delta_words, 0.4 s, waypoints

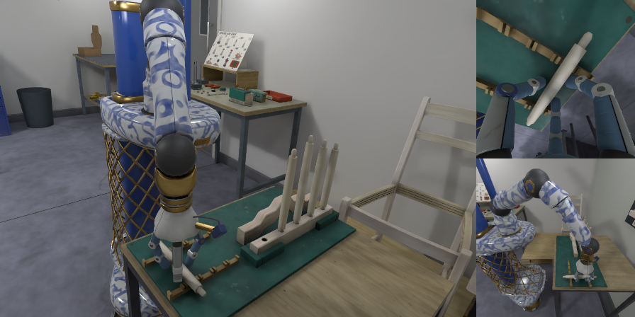R -96 466 504, 0 100 0, -75 0 -66, 37, tips 0 -27 147, 23 13 146, -23 13 147. Base. Camera 493, 3 39 92, 100 -7 0

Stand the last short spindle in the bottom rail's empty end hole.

R right 0 close 29t500516494i482490492m518489491 B500500499
